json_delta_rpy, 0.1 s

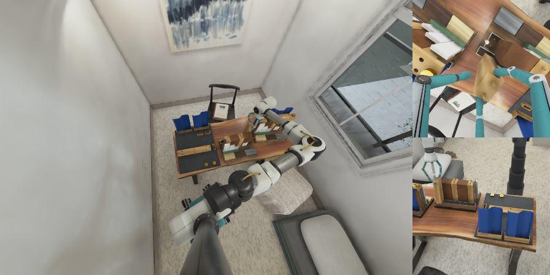R 374 -696 1020, 11 -2 -99, 31 95 2, 56, tips 0 -30 198, 33 15 199, -33 15 199. Base. Camera 28 -46 2011, 39 -22 -89, -50 -86 -1

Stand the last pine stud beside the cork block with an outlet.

{"arm": {"position": {"x": -1.7, "y": -2.3, "z": -2.4}, "grip": 0.24}}
